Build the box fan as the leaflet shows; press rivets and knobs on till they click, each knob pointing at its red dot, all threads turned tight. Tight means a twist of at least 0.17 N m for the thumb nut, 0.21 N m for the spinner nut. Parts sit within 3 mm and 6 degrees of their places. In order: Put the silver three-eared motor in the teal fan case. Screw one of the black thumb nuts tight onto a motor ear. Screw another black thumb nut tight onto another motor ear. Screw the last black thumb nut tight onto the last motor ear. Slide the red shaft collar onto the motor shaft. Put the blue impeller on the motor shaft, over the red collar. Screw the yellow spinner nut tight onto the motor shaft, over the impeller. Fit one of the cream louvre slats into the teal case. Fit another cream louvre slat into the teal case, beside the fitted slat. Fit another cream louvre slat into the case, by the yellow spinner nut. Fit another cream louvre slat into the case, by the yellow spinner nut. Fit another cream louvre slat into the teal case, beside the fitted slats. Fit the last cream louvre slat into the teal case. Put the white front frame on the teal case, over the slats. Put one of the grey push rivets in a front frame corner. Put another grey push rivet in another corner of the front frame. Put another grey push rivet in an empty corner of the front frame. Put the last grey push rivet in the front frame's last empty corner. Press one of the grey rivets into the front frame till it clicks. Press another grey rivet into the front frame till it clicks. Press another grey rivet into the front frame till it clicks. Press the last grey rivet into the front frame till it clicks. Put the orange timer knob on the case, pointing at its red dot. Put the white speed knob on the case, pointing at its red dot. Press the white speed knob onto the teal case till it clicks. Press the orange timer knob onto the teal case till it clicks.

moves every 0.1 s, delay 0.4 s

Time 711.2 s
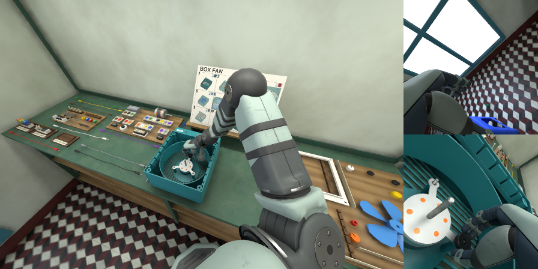C546 R486648357500600500410500543023t513522605i520557606m505557606r492534555e525538323 L363621172500600500599500487080t513510603i518411604m503411605r489410602e401523203 E469546

R501500500500504500500t504530487i498487495m500487494
R500499500500512500500
R500499500500520500500i497487496r500500498
R500499500500524500500i497487496r500500498
R500499501500526500500r500500498
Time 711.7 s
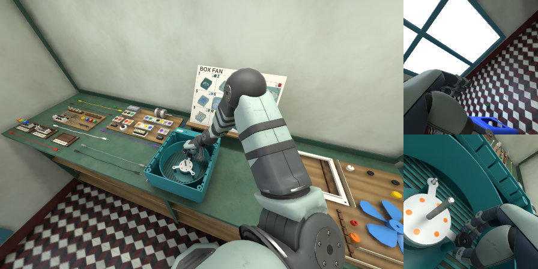C546 R486649357500600500411500546017t512524605i520554605m505554605r492534554e525538323 L363621172500600500599500487080t513510603i518411604m503411605r489410602e401523203 E469546

R500499500500526501500
R501499501501525501500t509528488r500500498
R501499501501525500500
R501499501500526500500t512528488r500501498
R500499501500526500500
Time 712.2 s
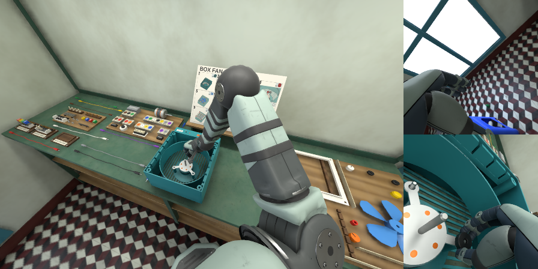C545 R486649357500600499436501576016t508525604i521553605m506554605r492534551e519536319 L363621172500600500599500487080t513510603i518411604m503411605r489410602e401523203 E469546

R500499501500524500500
R501499501500515500500t514528488r500501499
hold
Rt515529487m498487494r500501499
hold
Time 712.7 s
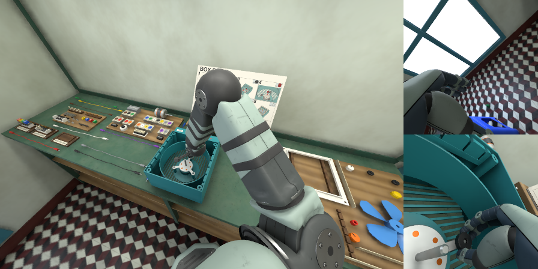C545 R486649357500600500477500597015t507525604i521553605m506554605r492535548e509535313 L364621172500600500599500487080t513510603i518411604m503411605r489410602e401523203 E469546

Rt513522492i497490497m499490496
Rt504508498i499497499m501497499
Rt499500500i500500499m501501500
Rt499500500i500501500m501501500
Rt500500499i500501500m500501500
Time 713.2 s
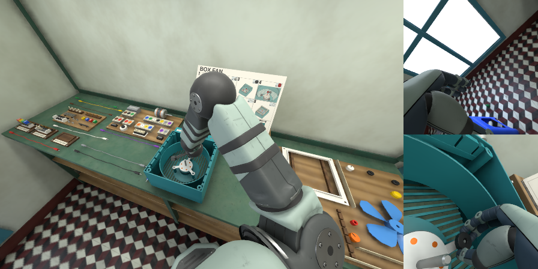C545 R486649357500600500485500599015t507525604i521553605m505553604r492536547e506536312 L364621172500600500599500487080t513510603i518411604m503411605r489410602e401523203 E469546

R501498500i500501500m500502500
R501496499t501498500i500503500m500504500
R501491499t503494500i500507500m500507500r500499503
R501488500t506491500i500508500m500508500r500498505
R502492500t505494500i499506500m499505500r500498506
